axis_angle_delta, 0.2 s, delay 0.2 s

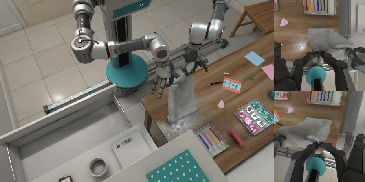R 679 -85 1003, 31 18 -93, 22 -97 -11, 0, tips 0 -10 145, 23 100 132, 0 7 145, -23 99 132. L 682 36 1015, 31 -19 -93, -13 -98 16, 1, tips 0 11 145, 23 -100 131, 0 -8 145, -23 -100 131. Base. Camera 1046 -501 1857, -42 25 -87, 50 87 1

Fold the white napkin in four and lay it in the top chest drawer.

right position: -0.9 -0.1 6.9; rotation: 0.23 -0.97 0.04 0.8; thumb: 0.0 0.3 -0.1; index: 0.0 0.3 -0.2; middle: 0.0 -0.6 -0.3; ring: 0.0 0.0 0.1
left position: -0.9 -0.1 6.8; rotation: 0.27 -0.83 -0.48 1.5; gripper: 0.0; thumb: 0.0 -0.3 -0.1; index: 0.0 0.0 0.0; middle: 0.0 0.8 -0.3; ring: 0.0 0.1 0.0
